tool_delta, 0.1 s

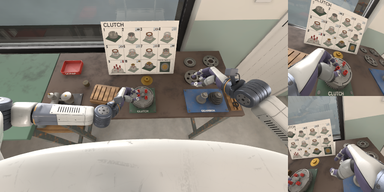R 228 489 346, -68 71 20, 29 0 96, 14, tips 15 26 124, 15 68 126, 6 43 74, -10 40 66, -21 39 59. L -32 597 322, 79 57 23, 28 0 -96, 3, tips 15 -34 124, 16 -59 125, 7 -45 65, -10 -42 57, -22 -41 52. Base. Head -1 62. Camera 691, 0 88 47, 100 0 0

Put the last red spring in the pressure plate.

R500500500500500500499t500500500i500500500m500500500r500500500l500500500 L494500504500500500497t500496499i500504499m500500500r499500500l501501501
